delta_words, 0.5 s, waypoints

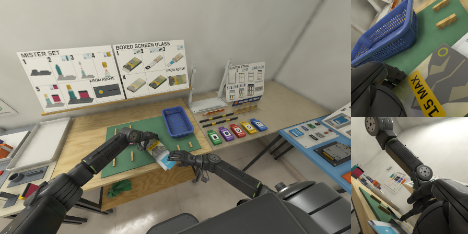R -8 610 270, -78 62 13, -61 -79 10, 66, tips 13 0 105, 18 78 106, 4 78 106, -11 79 103, -23 80 90. L -150 638 398, 0 100 -1, -70 -1 -71, 81, tips 12 13 102, 18 -91 103, 3 -90 105, -11 -90 102, -23 -85 87. Base. Camera 663, 0 71 71, 100 0 0

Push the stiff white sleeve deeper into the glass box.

R left 53 away 51 tipaway 0 close 1t500501500i500500500m500500500r500500500l500500500 L down 1 tipaway 0 close 4t499490503i500505502m500501500r500501500l500500500 B500500500
